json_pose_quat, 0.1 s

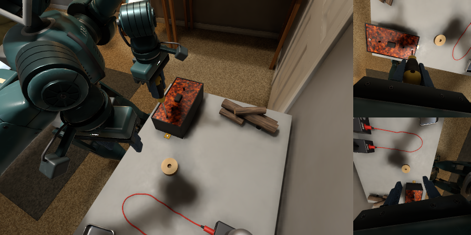R 403 -288 300, -1 6 -100, -100 -10 1, 55. L 409 -77 248, 0 0 -100, -21 -98 0, 32. Base. Camera 587 -409 628, -22 52 -82, 97 23 -11
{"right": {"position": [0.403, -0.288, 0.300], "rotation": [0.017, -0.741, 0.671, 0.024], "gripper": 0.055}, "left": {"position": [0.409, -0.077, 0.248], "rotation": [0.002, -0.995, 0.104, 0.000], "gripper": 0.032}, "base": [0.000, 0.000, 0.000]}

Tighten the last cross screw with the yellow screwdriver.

{"left": {"position": [0.409, -0.075, 0.247], "rotation": [-0.001, -0.930, 0.368, 0.002], "gripper": 0.000}}
